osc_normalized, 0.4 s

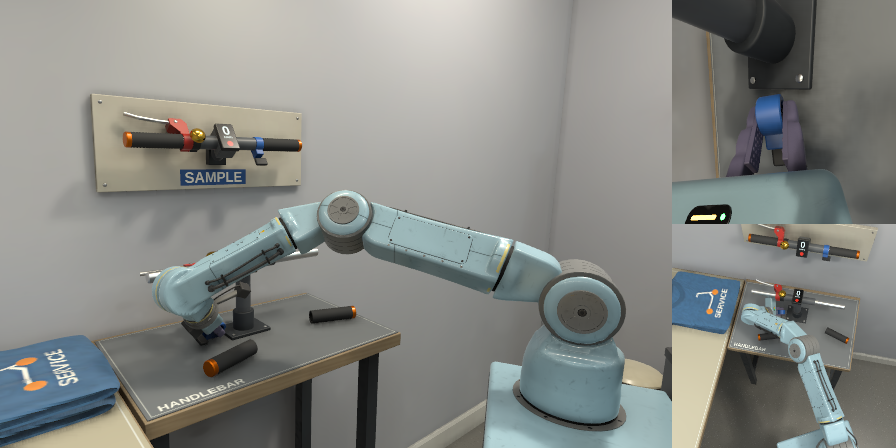R 742 18 26, 12 -72 -69, -87 25 -42, 19. Base. Camera 182 775 410, 35 -92 -16, -93 -36 2

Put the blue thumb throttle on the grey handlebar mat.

[-0.391, 0.135, 0.261, -0.271, -0.020, 0.217, 1.00, 0.000, 0.000, 0.000]
